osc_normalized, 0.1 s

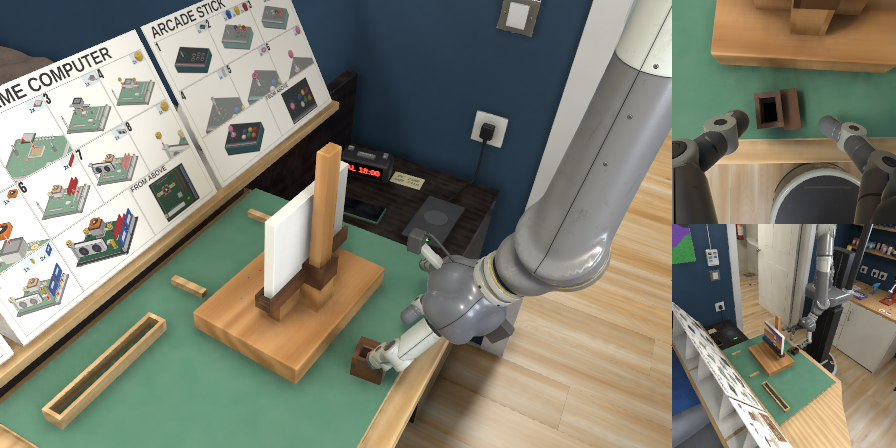R 494 236 85, 56 -1 -83, -3 -100 -1, 71, tips 0 -48 176, 30 125 157, 0 46 178, -30 125 157. Base. Camera 327 803 709, 34 -71 -61, -87 -49 8

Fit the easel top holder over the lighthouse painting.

[0.002, 0.002, -0.008, -0.006, -0.014, 0.029, 0.06, 0.000, 0.000, 0.000, 0.000, 0.000, 0.000, 0.000, 0.000, 0.000, 0.000, 0.000, 0.000, 0.000, 0.000, 0.000]
